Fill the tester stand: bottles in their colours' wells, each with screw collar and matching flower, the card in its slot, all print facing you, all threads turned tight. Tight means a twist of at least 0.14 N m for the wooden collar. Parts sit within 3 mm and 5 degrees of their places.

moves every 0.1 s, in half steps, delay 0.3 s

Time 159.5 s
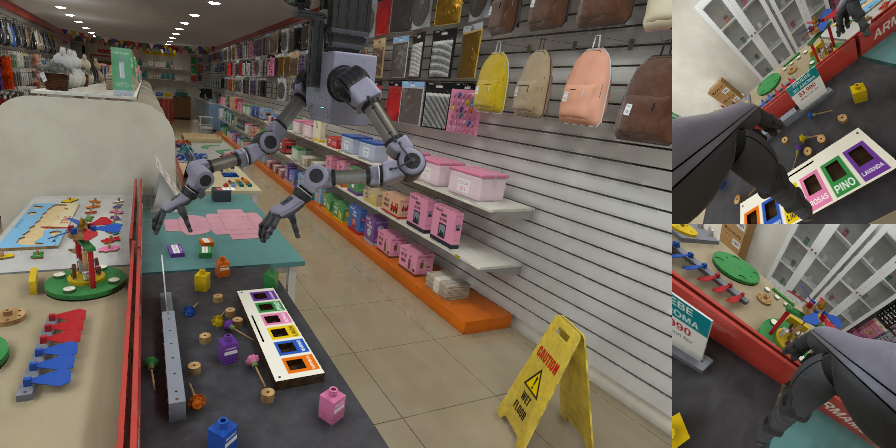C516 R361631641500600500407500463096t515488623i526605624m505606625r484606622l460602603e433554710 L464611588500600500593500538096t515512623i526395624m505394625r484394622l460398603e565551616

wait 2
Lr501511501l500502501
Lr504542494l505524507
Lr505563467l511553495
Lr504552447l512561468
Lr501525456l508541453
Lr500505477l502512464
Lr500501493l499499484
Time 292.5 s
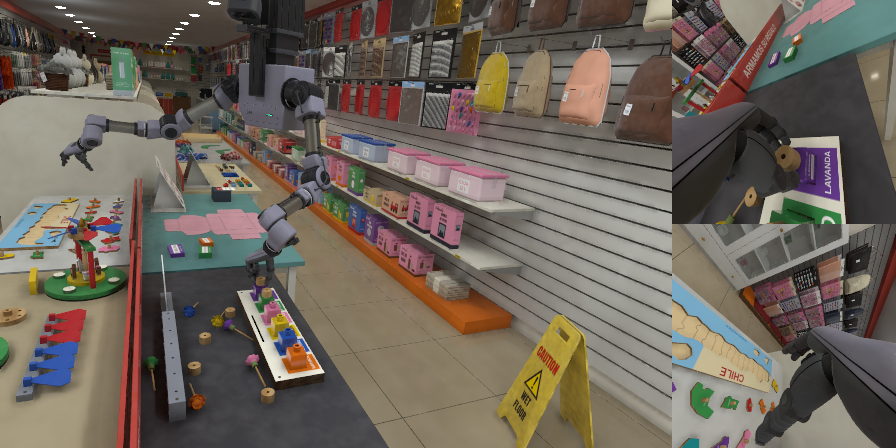C516 R216601753487582556401484501096t515488623i526605624m505606625r484606622l460602603e315552770 L447660611502600500588498453039t515480624i523426625m505426625r488458559l473461554e488580664

L496498499498394501500r500501503
L496498499498396501500r500501502l500500501
L496500499496400501500
L499500498496400499500
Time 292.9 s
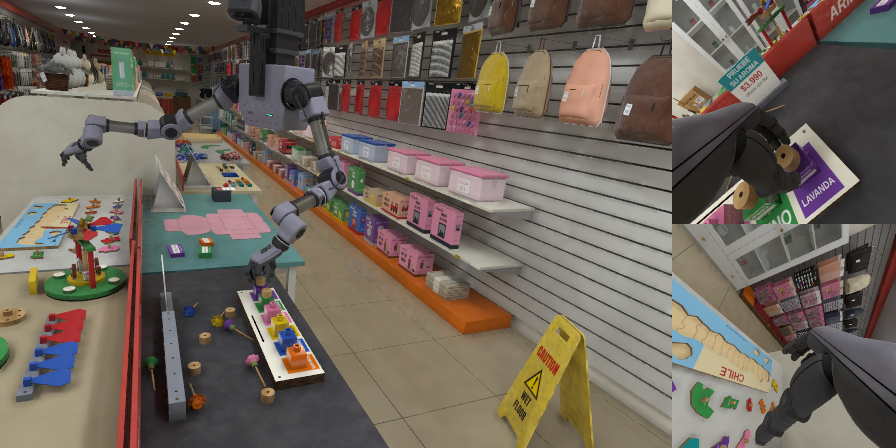C516 R216601753487582556401484501096t515488623i526605624m505606625r484606622l460602603e315552770 L447660611501600501594498535039t515480624i523426625m505426625r489459564l473462559e504582682

L498500500498402500500
L498498500496400499500
L499500498497396497500
L499500498499388498500
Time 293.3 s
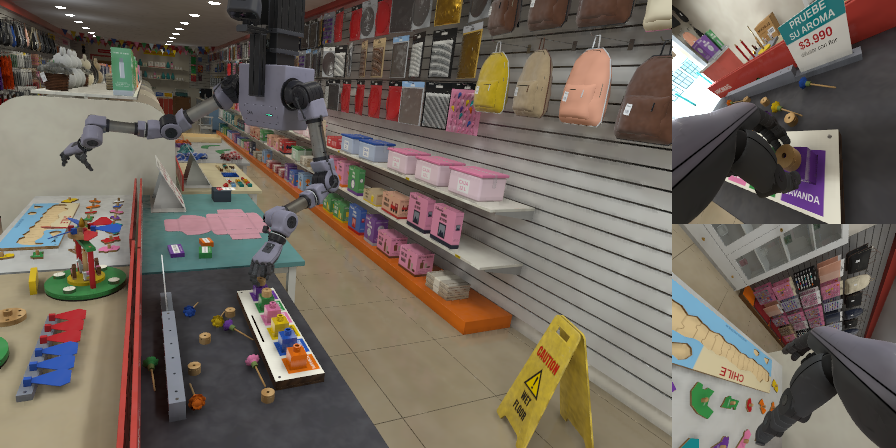C516 R216601754487582556401484501096t515488623i526605624m505606625r484606622l460602603e315552770 L447660611500600502545498590039t515480624i523426625m505426625r489460566l473462560e497587698

L497498495498384500500
L499498498499382498500
L500498498499382498500
L500498498499380498500
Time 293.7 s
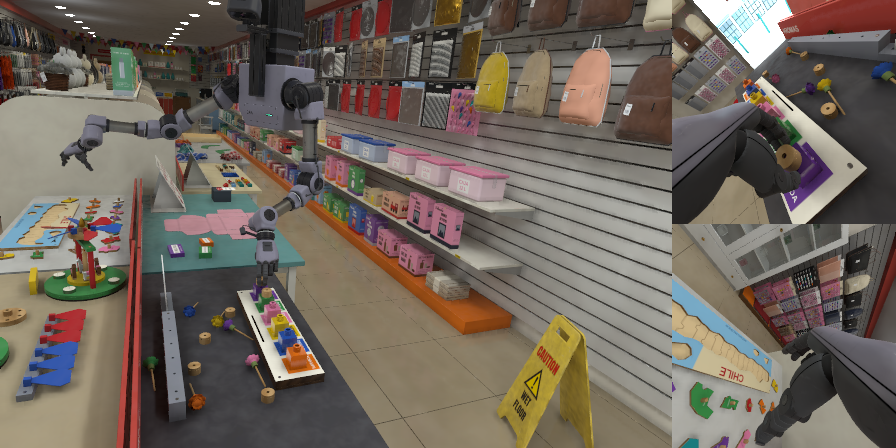C516 R215601754487582556401484501096t515488623i526605624m505606625r484606622l460602603e315552770 L447660611499600501468499595039t515480624i523426625m505426625r489460566l473462560e481590703

L500498498501380496500
L500498500502382499500
L502496499500380498500
L502496499502380499500
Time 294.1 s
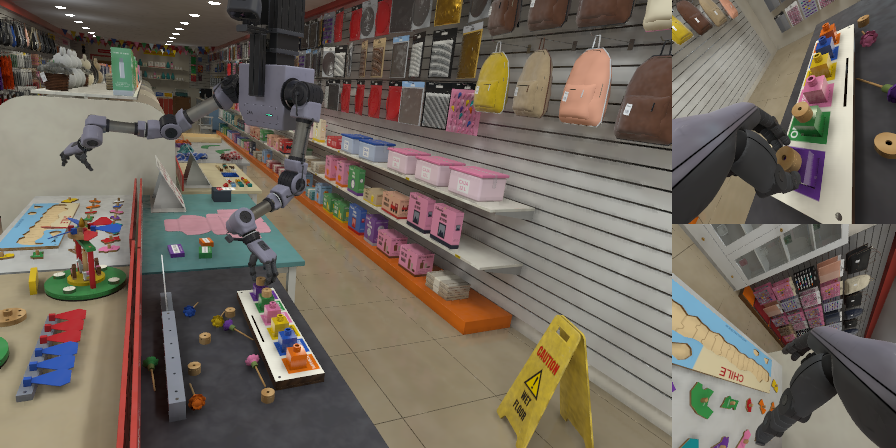C516 R215601753487582556401484501096t515488623i526605624m505606625r484606622l460602603e315552770 L447660611499600499407499535039t515480624i523426625m505426625r489460566l473463560e463589691

L500496500502388499500
L502496500502426499500
L501498502502472499500
hold
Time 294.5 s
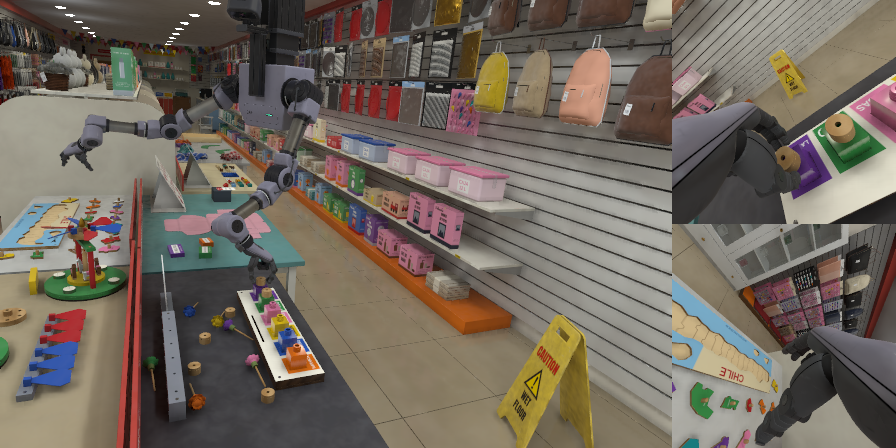C516 R215601753487582556401484501096t515488623i526605624m505606625r484606622l460602603e315552770 L447660610499600499413499451039t515480624i523426625m505426625r489460566l473463560e453581670

hold
hold
hold
L500500498500504500500t500497500i500503500m500503500
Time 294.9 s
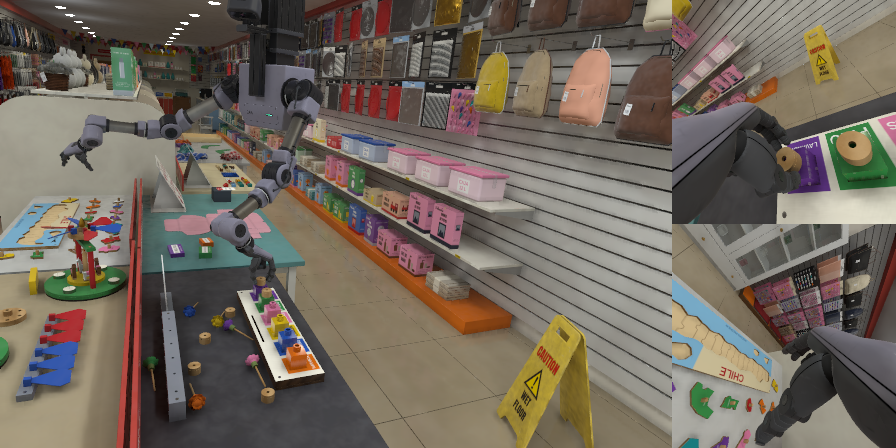C516 R215601754487582556401484501096t515488623i526605624m505606625r484606622l460602603e315552770 L447660611501600500426500433039t515480624i523426625m505426625r489460566l473463560e451577663

L500500498500508500500t500495500i500505500m500505500
L500500500500510500500m500505500
L500500502500518500500t500499500i500505500m500505500
L500502500500554500500i500500501m500501500
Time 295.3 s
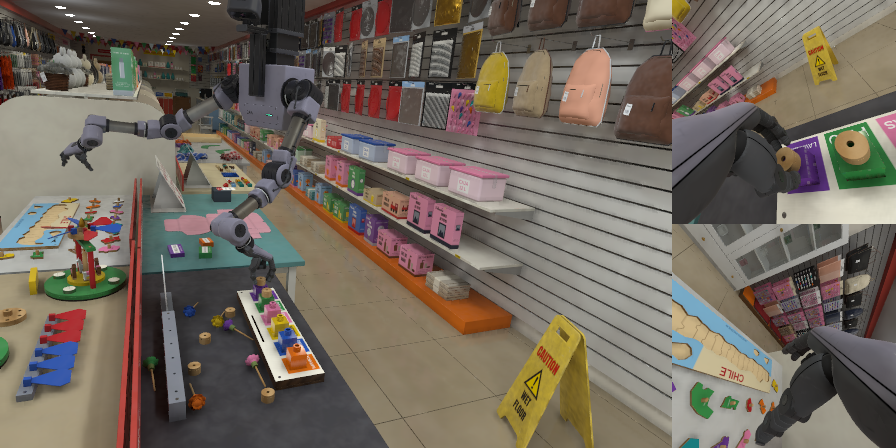C516 R216601753487582556401484501096t515488623i526605624m505606625r484606622l460602603e315552770 L448660611501600500425500434037t515479624i523427625m505427625r489460566l473463560e451577662

L498504501500594500500t500492498i500503499m500503498r500500499l500500499
L498502501500614500500t501481495i499507498m500507497r500500497l500500497
L500502502500618500500t502471491i499513496m500513495
L500502500500616500500t502469489i499515495m500514494r500500497
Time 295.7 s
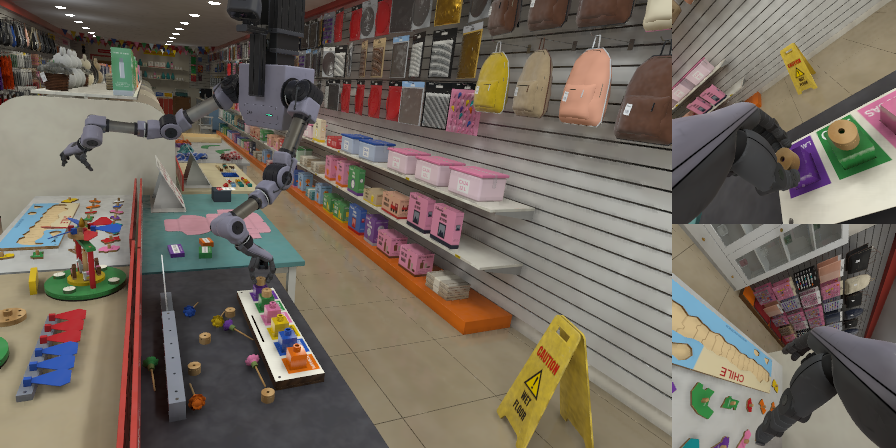C516 R215601753487582556401484501096t515488623i526605624m505606625r484606622l460602603e315552770 L447660610500600500409500459032t516478624i522431626m505431625r489460566l473463560e452579667

L500502500498618500500t502469488i499516494m500515494r500500497l500500498
L500502502498616500500t503468488i499518495m500517494l500500498
L501500502498618500500i499517495m500516494r500500497l500500498
L502500500500616502500t503469488i499516495r500499497l500500498
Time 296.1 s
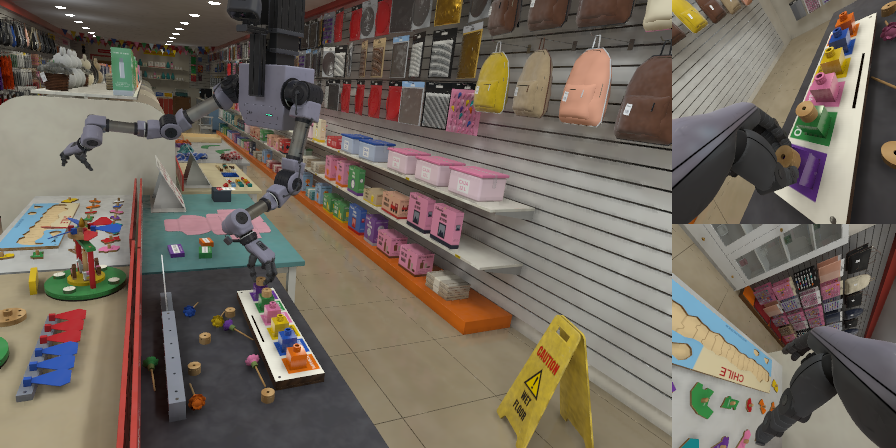C516 R215601753487582556401484501096t515488623i526605624m505606625r484606622l460602603e315552770 L447660610500600501410500543026t516473624i522433625m505432624r489460563l473463557e460588687

L501502502500620502500t502472490i499514496m500514495l500499498
L501502502500612502500t501475491i499513496m500513495r500499497l500499498
L501502502500604502500t501478493i499511497m500511496l500499498
L502500500500602502500t500480494i499510497r500499498l500499498
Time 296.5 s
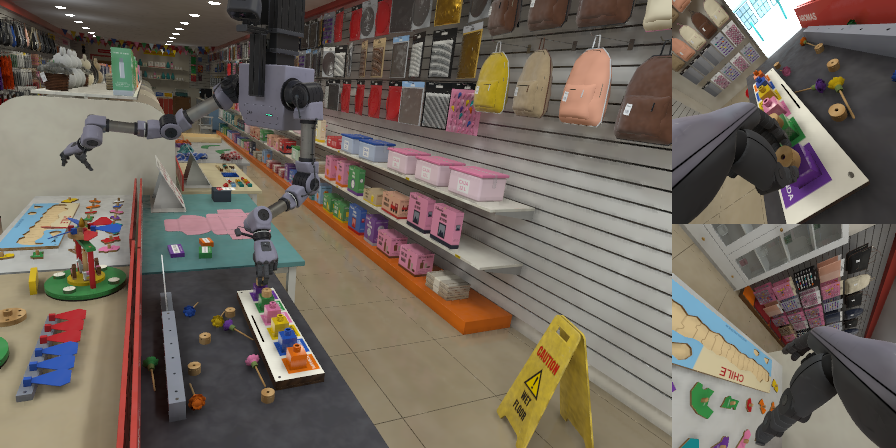C516 R215601754487582556401484501096t515488623i526605624m505606625r484606622l460602603e315552770 L447661611501600501475499597026t516473624i522433625m505433625r488459559l473462554e477590701

L504500501500600502500m500510496
L504502501500598502500t500481495i499509498m500510497r500499499l500499499
L502502500502600500500l500499499
L502502500502604500500t500479494i499510498
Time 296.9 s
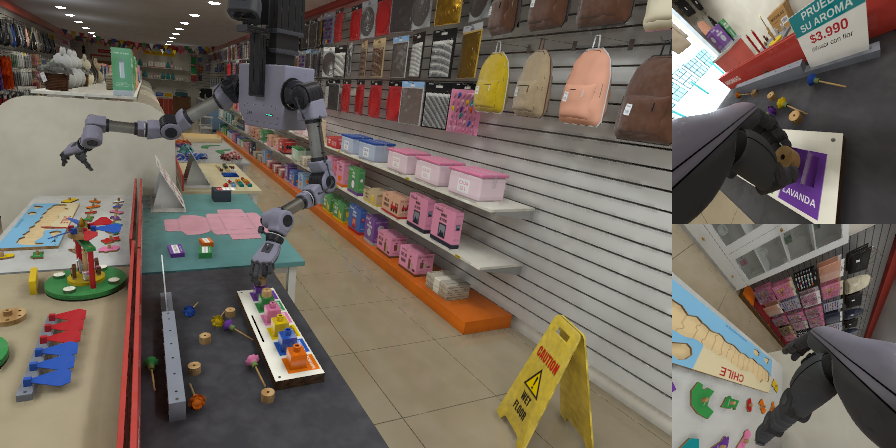C516 R215601754487582556401484501096t515488623i526605624m505606625r484606622l460602603e315552770 L447661611501600500550499587026t516474624i522433625m505433625r488458556l473461552e494588700

L504502501502610500500i499510497m500511496
L504502499502616500500
L502502499504616501500t500481494m500511496
L502502499504618501500
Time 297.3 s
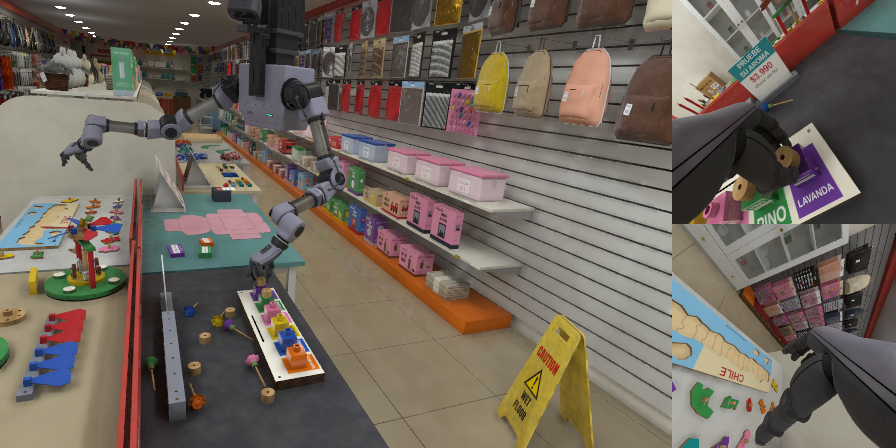C516 R216601753487582556401484501096t515488623i526605624m505606625r484606622l460602603e315552770 L447661611502600499596499529026t516473624i522433625m505432625r488457556l472460551e503583686

L502502499504620501500
L502502499502618500500t500479493i499510497m500512496
L500502500502616499500t500478493i499511497
L500500500503616497500
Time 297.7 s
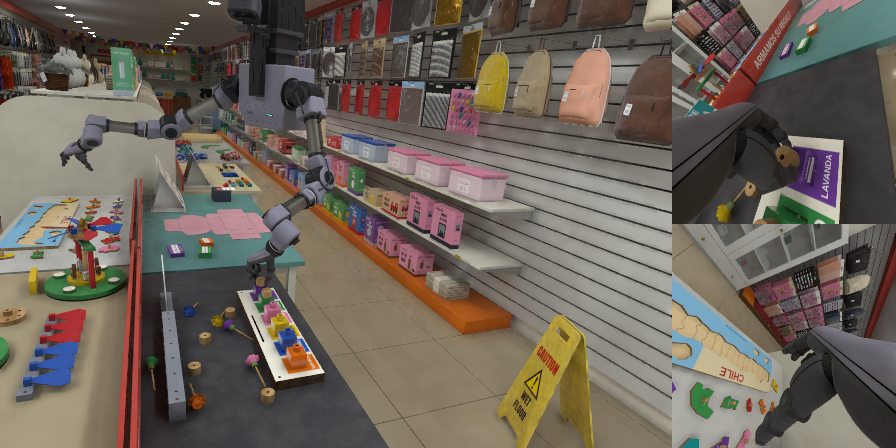C516 R216601753487582556401484501096t515488623i526605624m505606625r484606622l460602603e315552770 L447661611501600499584499446025t516473624i522433625m505432625r488457556l472460551e492580667

L500500500501620496500t501478493m500513495
L500500502500610498500
L500500502502570499500
L500500502503526497500
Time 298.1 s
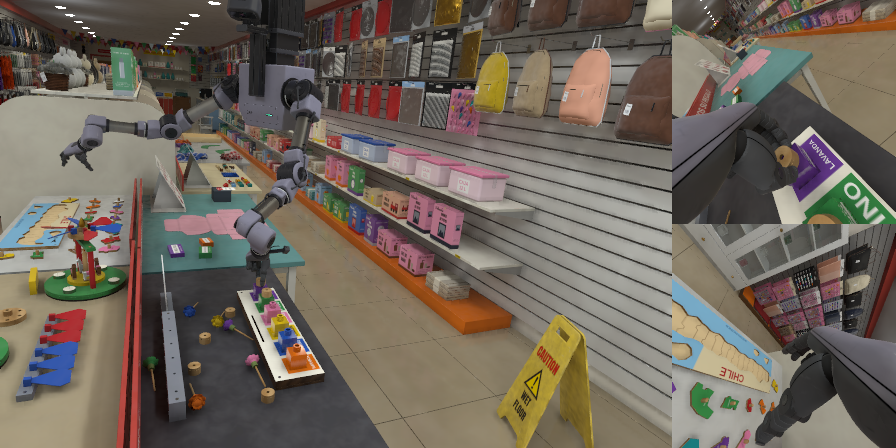C516 R215601753487582556401484501096t515488623i526605624m505606625r484606622l460602603e315552770 L448661611500600499514499401025t515473624i522434625m505432625r488457556l472460551e466575654

L500500502500506498500t501479494m500512496
Lt500483495i499508498m500510496
Lt500487496i500506498m500508497
Lt500490498i500504499m500506498
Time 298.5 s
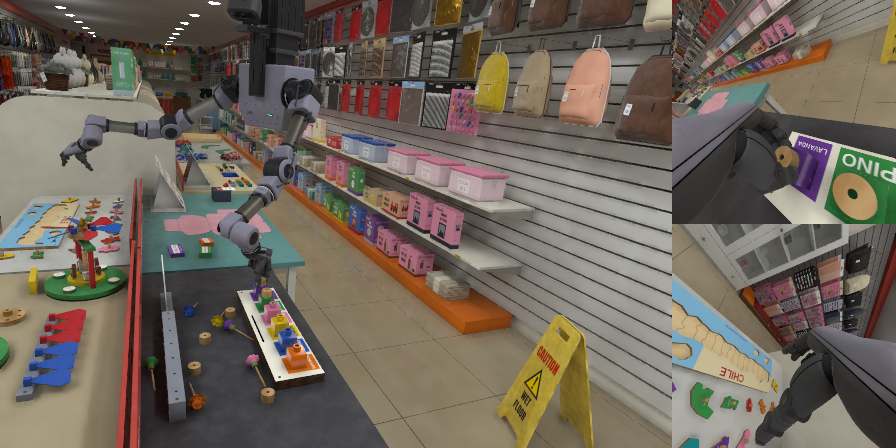C516 R216601753487582556401484501096t515488623i526605624m505606625r484606622l460602603e315552770 L448661611500600500472500404025t515473624i522434625m505432625r488457556l472460551e454571653

L500500502500496500500t500496499i500502499m500502499
L500500502500484500500t500499500i500499500m500499500
L501500502500448500500t500499500
L500500502500410500500t501500500i500499500m500499500
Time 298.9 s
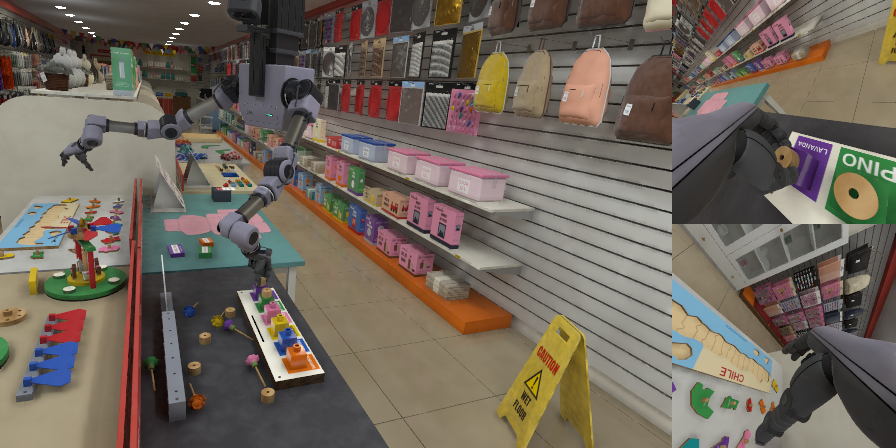C516 R216601753487582556401484501096t515488623i526605624m505606625r484606622l460602603e315552770 L448661611500600500471500404026t515474624i522434625m505432625r488457556l472460551e454572653

L500498500500392500500i500499500m500499500
L500498500500390502500t501502500i500497500m500497500
L500500502501390502500t500504500i500495500m500495500r500501503l500501502
L500500502501390502500t500505500m500497500r500502506l500501504
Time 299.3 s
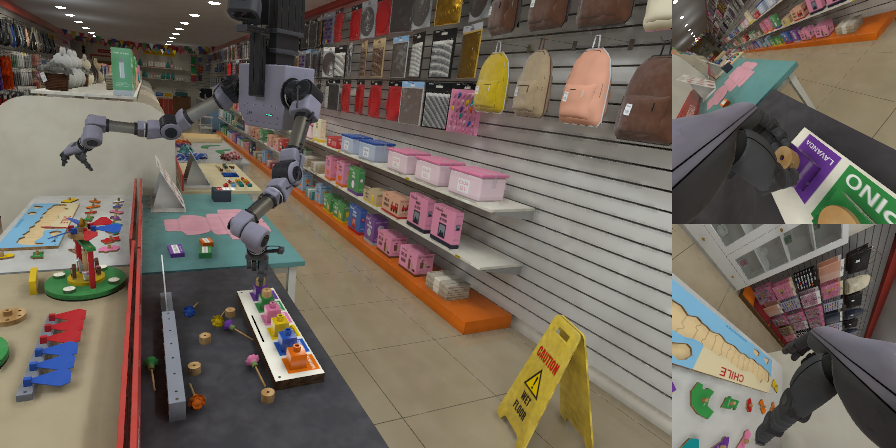C516 R216601753487582556401484501096t515488623i526605624m505606625r484606622l460602603e315552770 L447661611501600499518499402030t515476624i522432625m505430625r488457556l472460551e462574653

L498498500500388502500t500503500r500502508l500501504
L500498502497390503500t500501500l500501505
L500500502497388503500r500501504l500501505
L498500500499390504500r500500503
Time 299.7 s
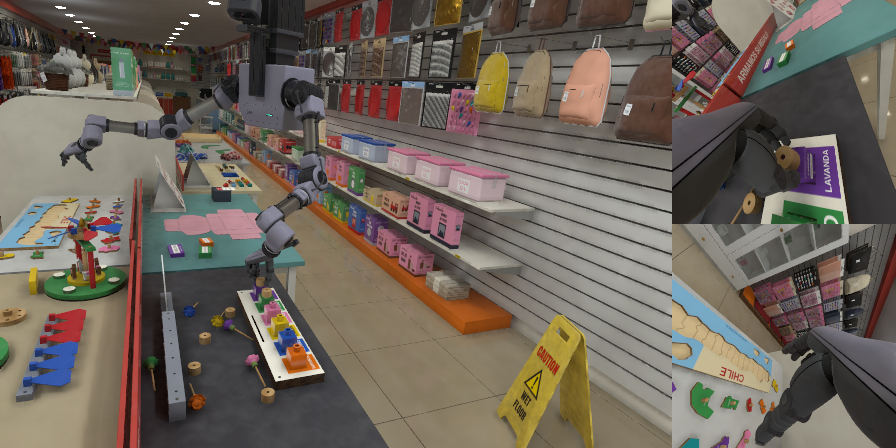C516 R216601753487582556401484501096t515488623i526605624m505606625r484606622l460602603e315552770 L447661611502600500584499446039t515480624i523427625m505426625r488459560l473461553e485579663

L497500497498392501500
L498498500498394501500l500500501
L496498499496400501500
L499498498496404501500
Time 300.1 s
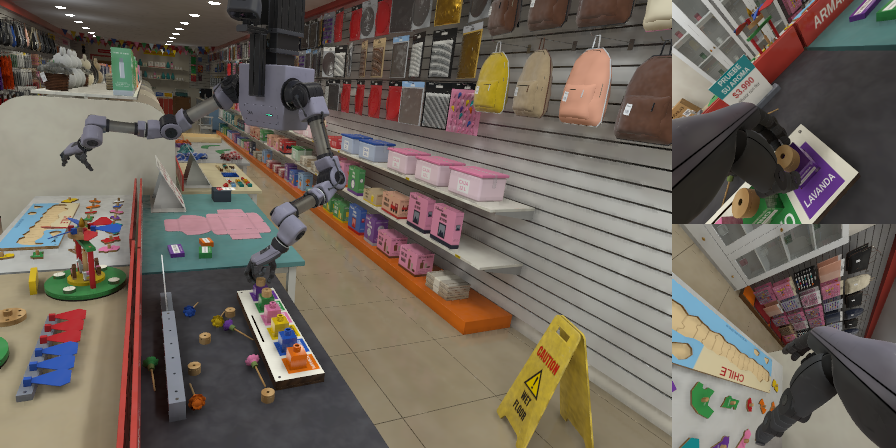C516 R216601753487582556401484501096t515488623i526605624m505606625r484606622l460602603e315552770 L447661611501600501597499524039t515480624i523427625m505426625r489460565l473462559e502581679

L496498499496404501500
L498500500498404500500
L497500497499402498500
L497500495497398497500
